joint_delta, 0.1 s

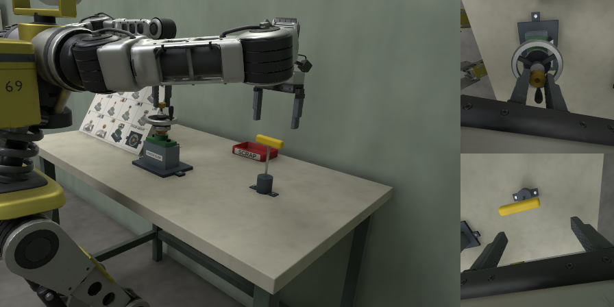R joints 104 66 -93 98 -83 100 -148, 435 -350 214, 0 0 -100, 1 -100 0, 104. L joints 103 18 -89 106 103 -92 162, 361 11 205, -1 0 -100, 96 -28 -1, 25. Torso joints 364. Base. Camera -295 -838 388, 72 62 -30, 67 -74 6

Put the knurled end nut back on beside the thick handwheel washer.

L489501491506487510502475 B500500500
